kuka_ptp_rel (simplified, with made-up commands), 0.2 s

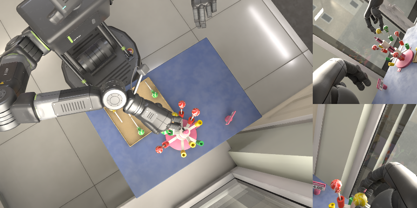R joints 150 23 -115 94 -99 42 -97, 627 13 1052, 28 37 -88, 94 8 33, 20, tips 15 28 124, 24 63 126, 6 63 125, -10 43 56, -22 42 50. L joints 152 88 -93 121 108 -63 -8, 445 308 1061, 48 -9 -87, -62 66 -41, 33, tips 15 -23 124, 24 -71 126, 6 -71 125, -10 -40 66, -21 -39 60. Torso joints 126. Camera 667 -87 1899, -13 10 -99, 67 74 -1

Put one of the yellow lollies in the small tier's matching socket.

R: PTP_REL {A1 -0.65, A2 -1.33, A3 -0.21, A4 -2.49, A5 -0.71, A6 2.31, A7 7.57}
R: GRIP(5.3)
L: GRIP(33.4)
